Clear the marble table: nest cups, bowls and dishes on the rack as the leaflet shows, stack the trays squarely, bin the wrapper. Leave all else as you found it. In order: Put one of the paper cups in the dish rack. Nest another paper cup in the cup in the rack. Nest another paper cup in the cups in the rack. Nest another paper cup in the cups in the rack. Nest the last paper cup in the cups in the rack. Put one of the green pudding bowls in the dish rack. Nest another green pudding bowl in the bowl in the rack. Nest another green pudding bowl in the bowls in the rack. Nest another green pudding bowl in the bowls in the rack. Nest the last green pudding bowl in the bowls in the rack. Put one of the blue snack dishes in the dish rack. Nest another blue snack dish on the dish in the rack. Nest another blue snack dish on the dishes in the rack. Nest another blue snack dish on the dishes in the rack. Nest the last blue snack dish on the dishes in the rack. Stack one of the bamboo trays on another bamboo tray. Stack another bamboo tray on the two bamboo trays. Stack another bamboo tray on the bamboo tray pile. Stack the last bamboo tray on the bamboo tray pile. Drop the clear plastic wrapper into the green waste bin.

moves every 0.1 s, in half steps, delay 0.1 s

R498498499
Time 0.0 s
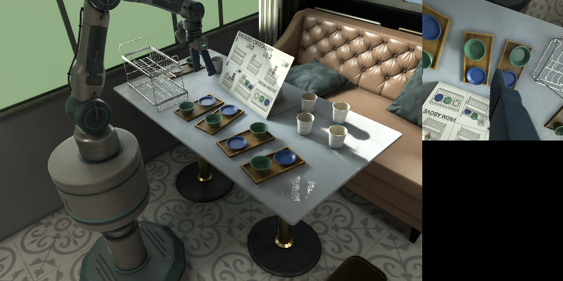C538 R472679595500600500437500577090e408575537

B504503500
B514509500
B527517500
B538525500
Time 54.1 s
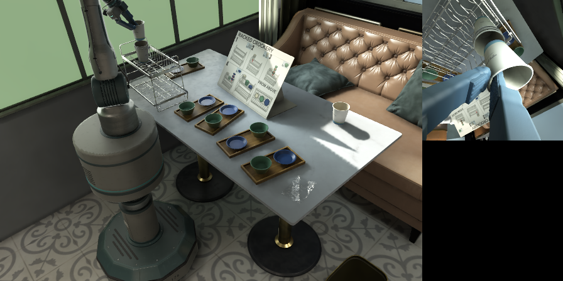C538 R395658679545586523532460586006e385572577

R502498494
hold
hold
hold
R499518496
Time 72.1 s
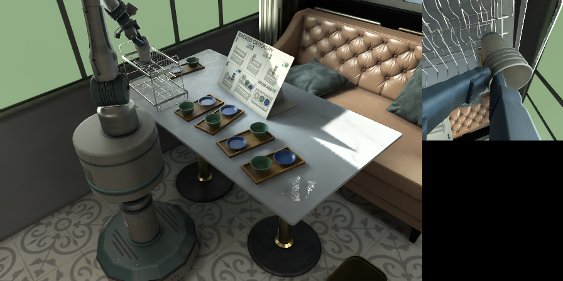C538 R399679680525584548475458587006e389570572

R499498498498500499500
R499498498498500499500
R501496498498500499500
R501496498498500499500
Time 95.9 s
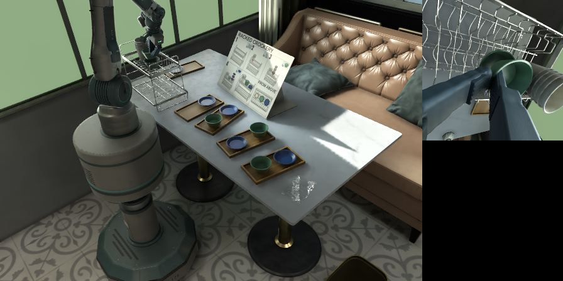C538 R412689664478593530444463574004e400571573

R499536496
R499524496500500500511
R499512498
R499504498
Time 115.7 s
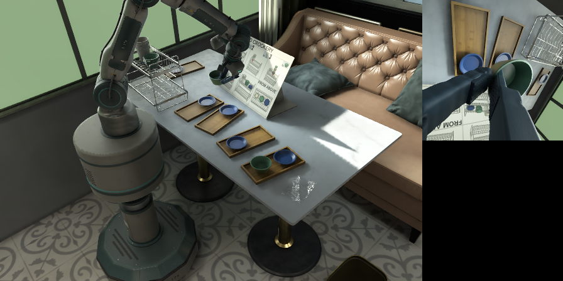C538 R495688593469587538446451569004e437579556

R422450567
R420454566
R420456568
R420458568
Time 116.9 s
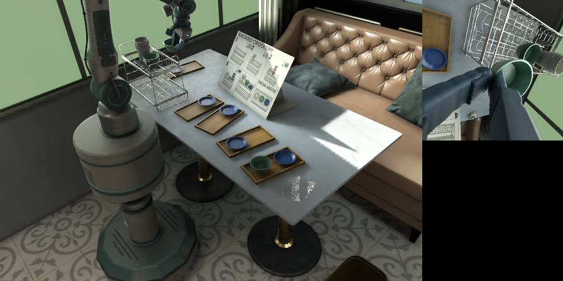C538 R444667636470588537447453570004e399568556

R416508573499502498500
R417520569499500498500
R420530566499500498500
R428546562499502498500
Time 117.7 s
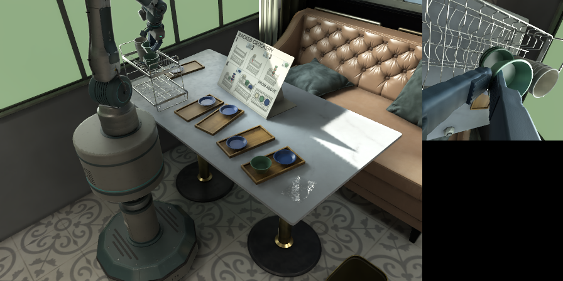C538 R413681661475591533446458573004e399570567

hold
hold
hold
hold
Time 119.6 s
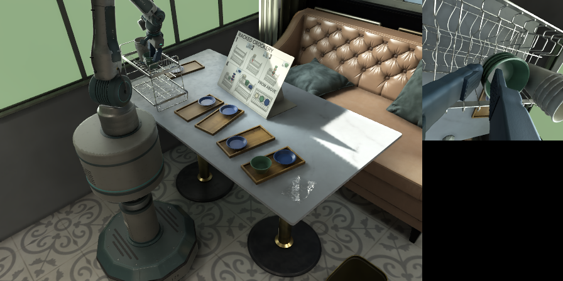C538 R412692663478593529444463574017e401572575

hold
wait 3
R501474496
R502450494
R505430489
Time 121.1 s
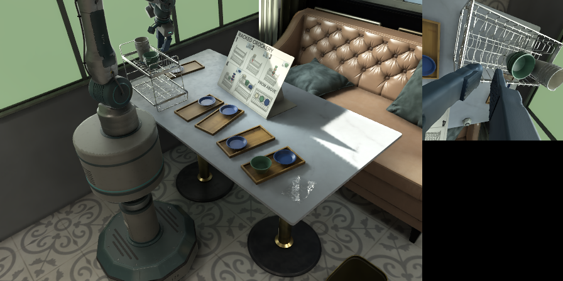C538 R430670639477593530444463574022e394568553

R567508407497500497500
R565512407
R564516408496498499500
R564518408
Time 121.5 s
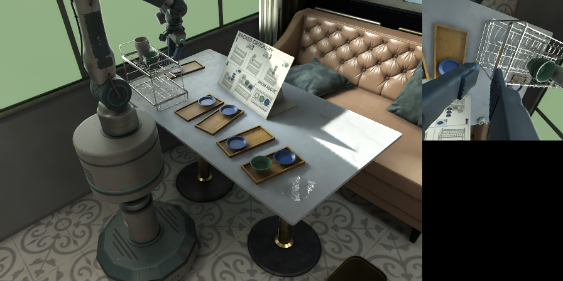C538 R444672620478593530444463574022e392568550

R564520408
R564522408
R564524410
R564526410
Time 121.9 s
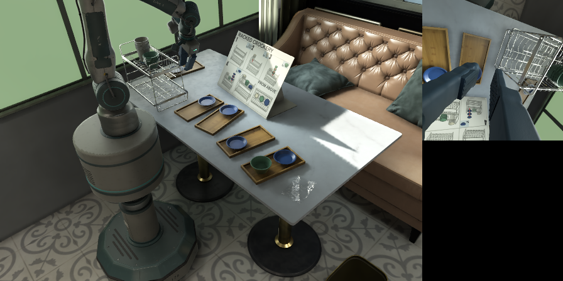C538 R458676602477593529443463574022e396568552

R564528410
R564528410498498499500
R563530412
R563530412
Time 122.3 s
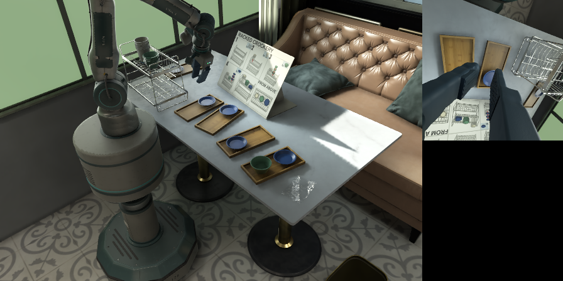C538 R470681586477593529443463573022e407569552

R561532412
R561532412
R563532414501498498500
R563534414
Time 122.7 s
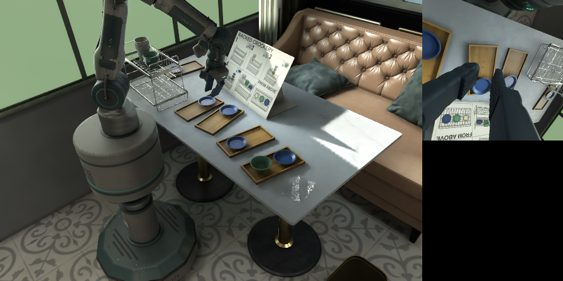C538 R484687567477593529443463573022e422572549

R563536414
R561536414498500499500
R560536416
R560538416500500500500
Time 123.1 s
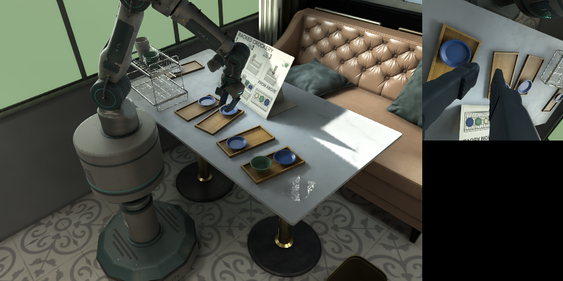C538 R499695547476592530442462572022e437579541

R560538416
R560540416500498500500
R560540417
R562542418500500500500
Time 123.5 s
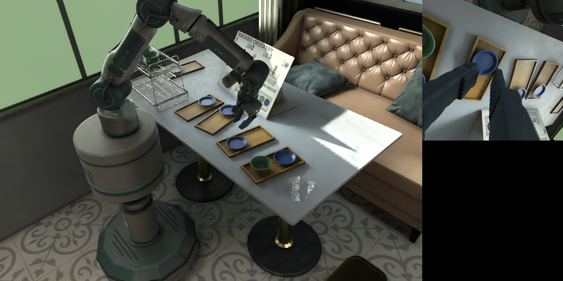C538 R512703530475592531442460571022e451589532

R560542417500500500500
R560542417500500500500
R559544419
R557548421500498500500
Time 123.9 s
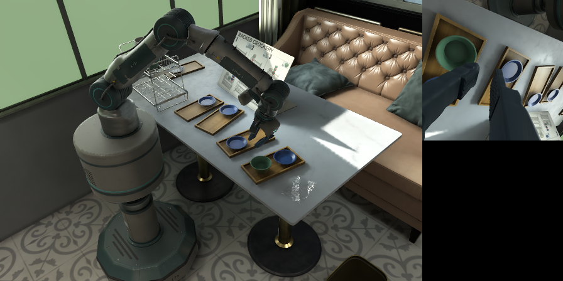C538 R526712512474591532443459571022e464604522

R553548426502498501500
R542544443
R525538464
R511522484
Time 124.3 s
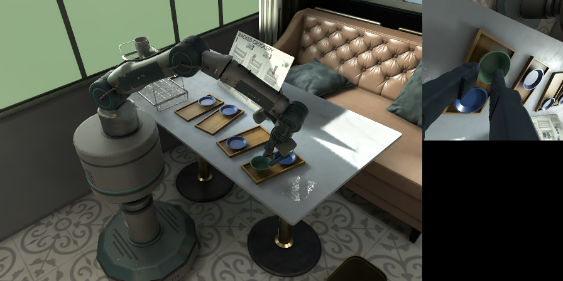C538 R536720499473591533443458570022e473622512

hold
hold
hold
hold
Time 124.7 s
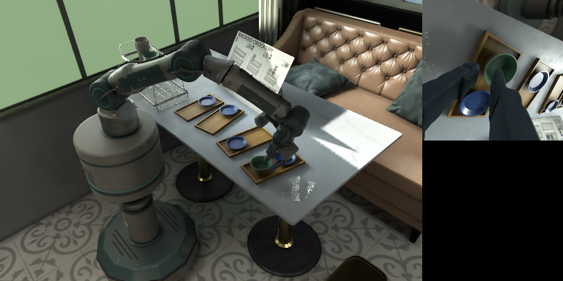C538 R537723497474591532442458570022e475626511

hold
R497496503
hold
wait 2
R493512508
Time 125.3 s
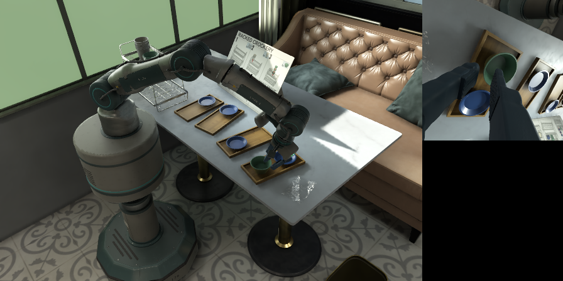C538 R537723497474591532442458570022e475626511

R490528514
R489540517
R490542514
R491540510
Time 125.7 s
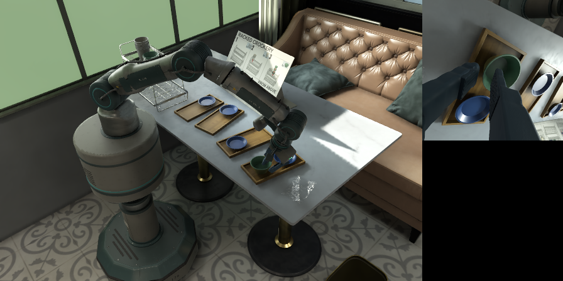C538 R536730500473591532442458570022e475627512

R494532507500500500478
R497522503
R498512499
R499504498
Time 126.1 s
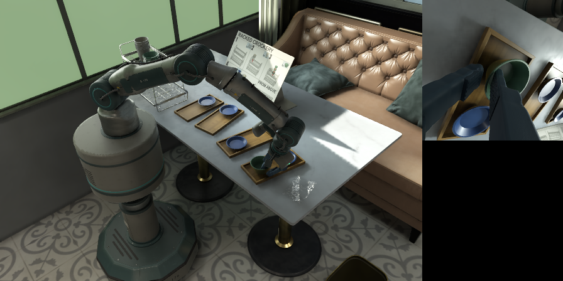C538 R535737501473591532442458570006e477630512

hold
hold
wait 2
R498476501
R494456505
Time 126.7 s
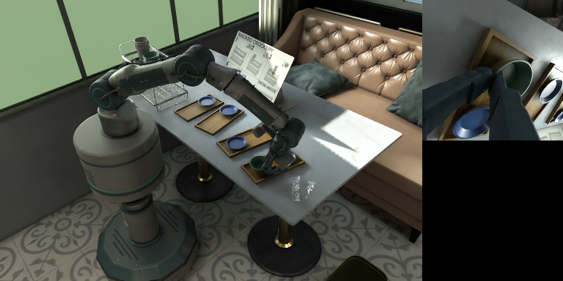C538 R535737501473591532442458570004e477630511

R481436523
R464432546502500501500
R452428563503502503500
R443430573
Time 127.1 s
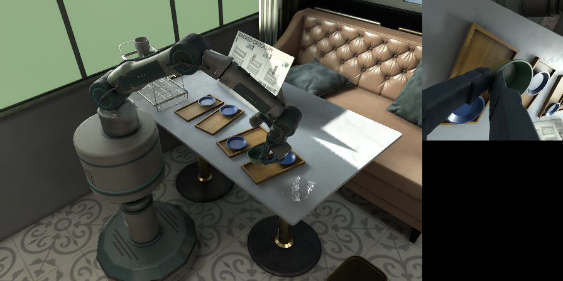C538 R532726505474591532442458570004e473619515

R440434578503500503500
R439436580503500503500
R438438582505500504500
R438440582
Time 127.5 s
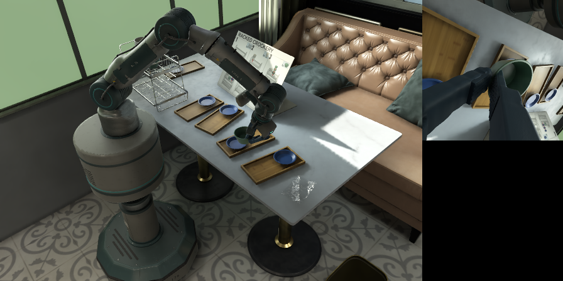C538 R520713521473590534443456570004e463602524

R436442583503500503500
R436444583503502503500
R438446584
R436446583
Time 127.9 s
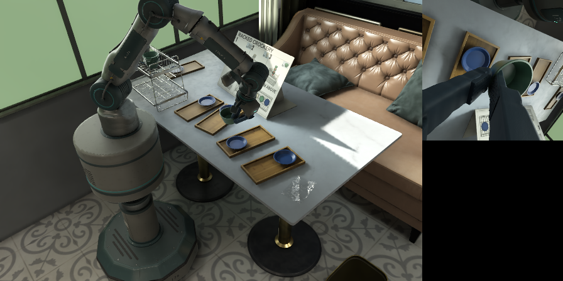C538 R508703536472589535444455570004e450588534

R435448585503500503500
R435450587
R435452587
R435452587
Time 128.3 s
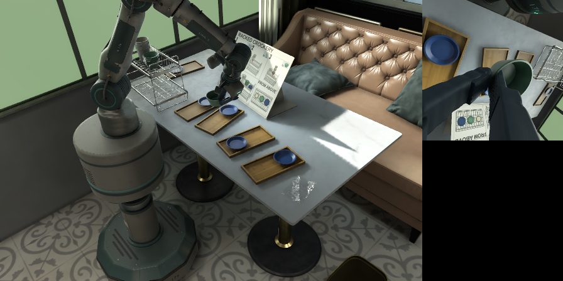C538 R493691556471589536445454569004e436578543

R435454587502502501500
R435456587
R432458588
R432460588
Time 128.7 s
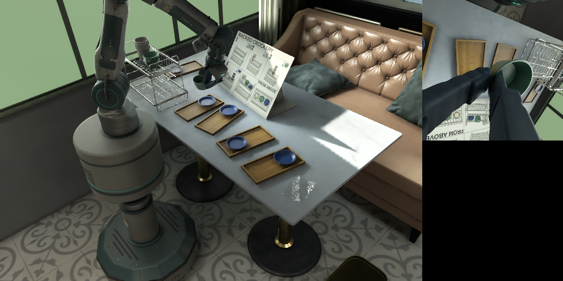C538 R480682574472589536446454570004e420572549

R434462591
R434464591
R432466590
R432468590502502501500
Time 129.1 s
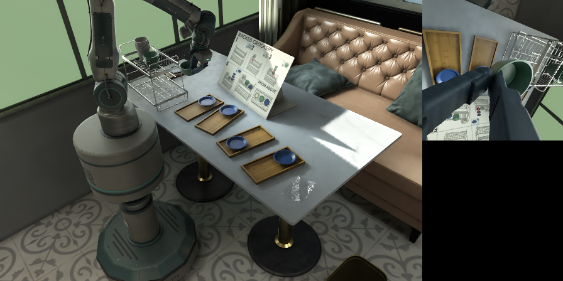C538 R465675593471589536445454570004e405569552

R431470592
R431474594
R431478594
R431480592502500501500
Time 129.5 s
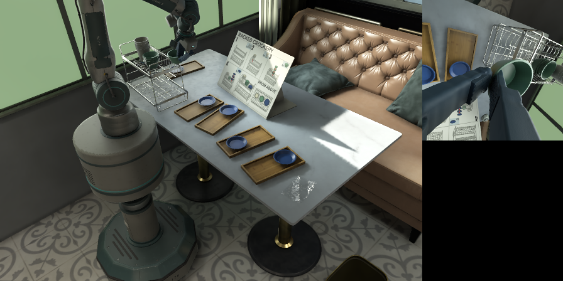C538 R451670612472589536446454571004e395568551

R431484592
R429488594500502500500
R428494596
R429502594
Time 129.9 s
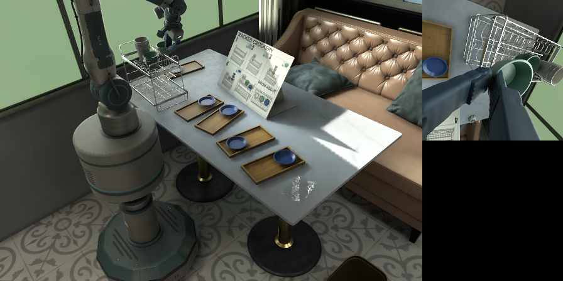C538 R436667631473590535446456571004e392568550

R431512592502500499500
R432520590501500498500
R435536585
R442550577500502500500
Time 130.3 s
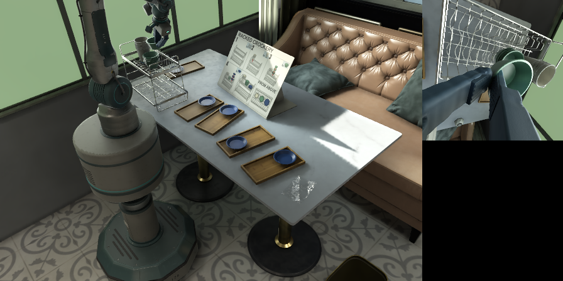C538 R422670650474590534445457572004e395568556

R461554553500502500500
R479548527
R493528508
hold
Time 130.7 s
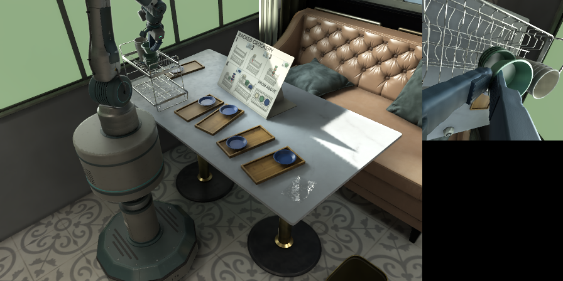C538 R413681661475591533446458573004e399570567

hold
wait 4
R499498496
hold
hold
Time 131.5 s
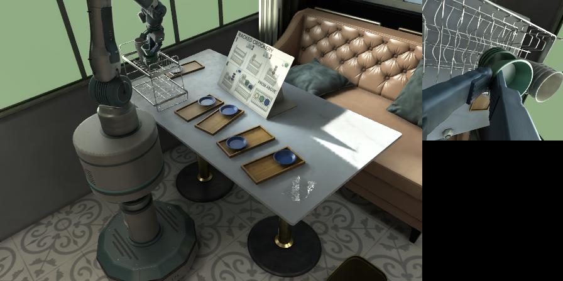C538 R413682662475591534446458573004e399570568

hold
R497510503495500494500
R494524507492500493500
R494530507493500494500
R498526501499500498511
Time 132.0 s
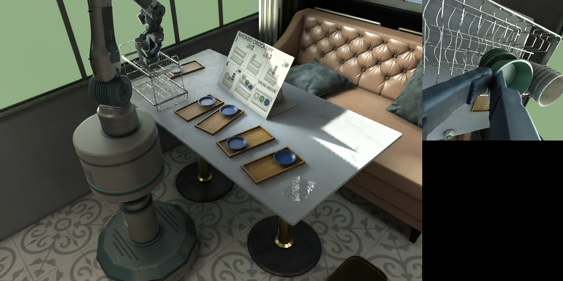C538 R412685662477592531445462574004e400570571

R499516496
hold
R499498498500500500500
hold
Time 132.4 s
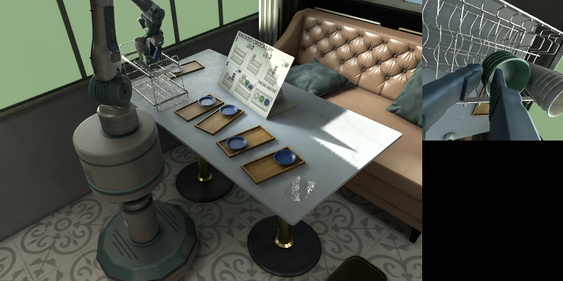C538 R412689663478593530444463574017e400571574

hold
hold
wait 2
R501474496
R503450497
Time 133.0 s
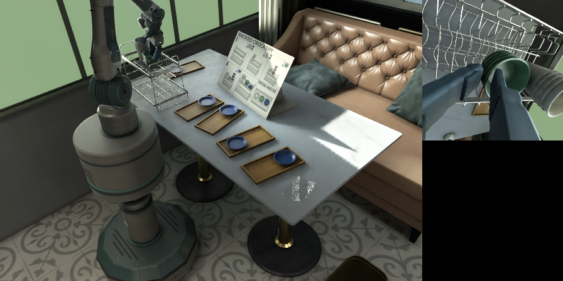C538 R412689663478593530444463574017e400571574

R509436511499498498500
R515442536495494494500
R523466569492490491500
R529494594492486491540
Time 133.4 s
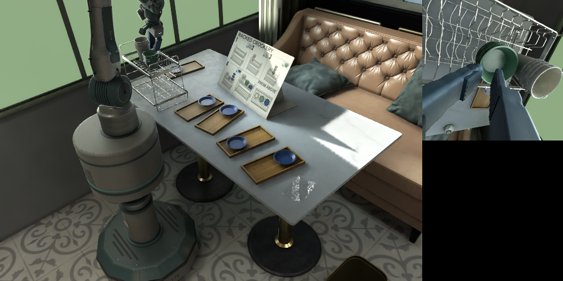C538 R413680665479593529443464574017e399570571

R529518607492486491540
R526528603492486491540
R521538600494486492540
R517546597496486493539
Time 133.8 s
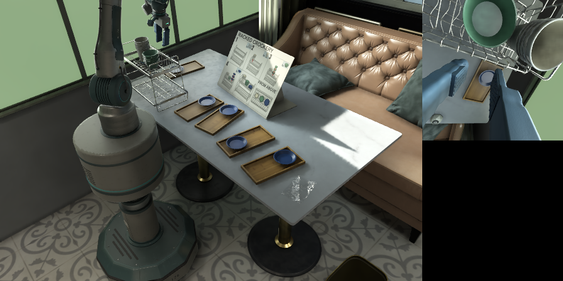C538 R420681688483597519433475570051e405579593

R515554596497486495500
R512560593497486495500
R509568588499488496500
R506572585499488498500
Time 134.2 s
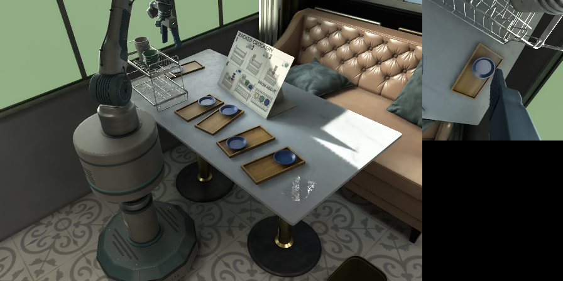C538 R423692709486598513425481563090e409594615

R504576580499488498500
R500582577501488498500
R498586570502488501500
R497588560502488501500
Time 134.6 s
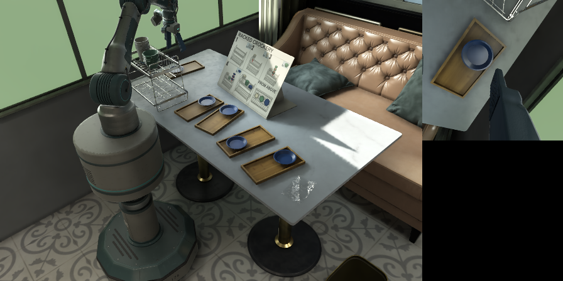C538 R424708726487599509419484557090e412615632

R496576541502490501500
R496556522504494501500
R498528506
R501508498502500501500
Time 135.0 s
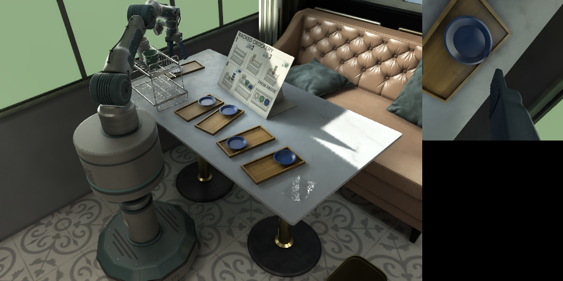C538 R423725736485599508415483551090e413633642

R501498498
hold
hold
hold
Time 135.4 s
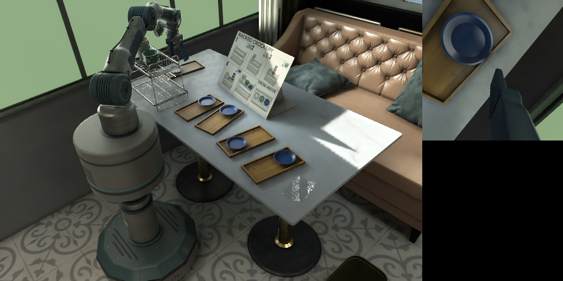C538 R424726737485598509416483551090e413634642

hold
R499494496
hold
hold
hold
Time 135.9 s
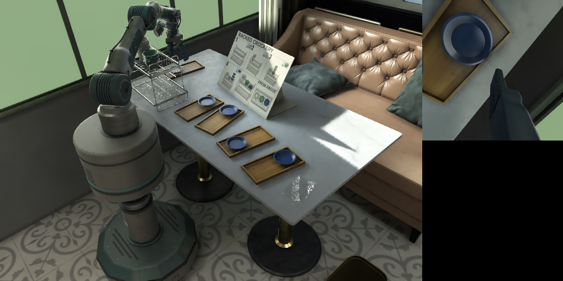C538 R423726737485598509416482551090e413634642

R500516494
R498536491499500498500
R499546489
R500542492
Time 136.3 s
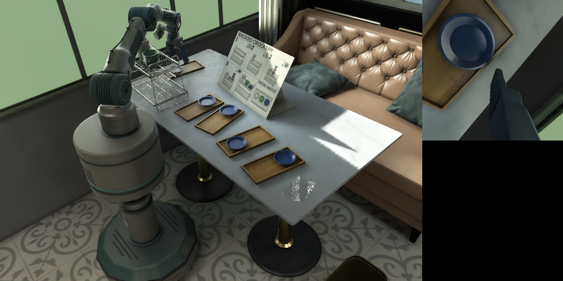C538 R423731736486599508415484551090e413635642

R500534492
R498526491
R493512488
R491502481
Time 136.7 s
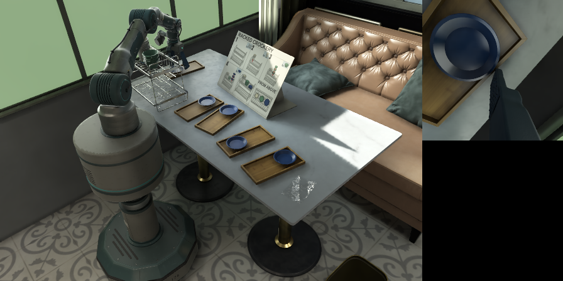C538 R423739735486599508415484551090e413638643

R490500478
R491502481
R493500488
hold
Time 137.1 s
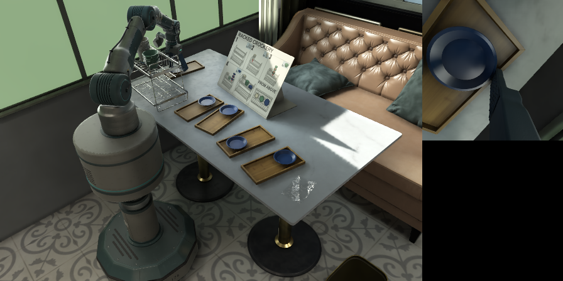C538 R422740731486599508415484551090e413634642

hold
R501498498500498500491
hold
hold
hold
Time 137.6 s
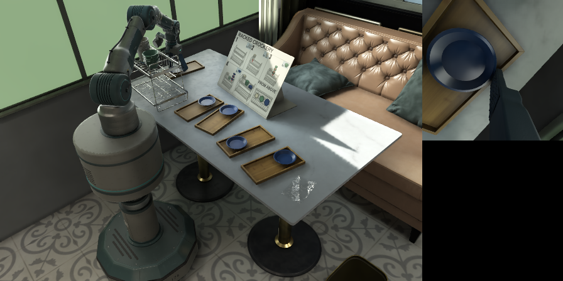C538 R421740731486599508415484550087e412634642

hold
R499500498501500498494
hold
hold
